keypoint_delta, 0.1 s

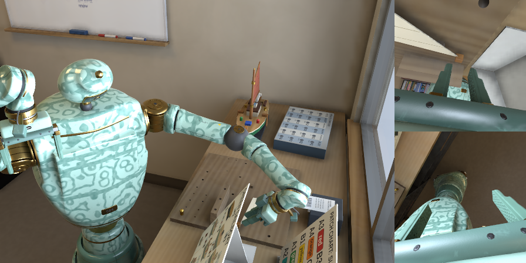R -416 522 759, 0 100 0, -85 0 -53, 110. L 165 888 930, -67 71 23, -33 -1 -94, 30. Base. Camera 1800, 0 50 87, 100 1 0

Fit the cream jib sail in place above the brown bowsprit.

R500500500 L498502502500501500499501500 B500500500
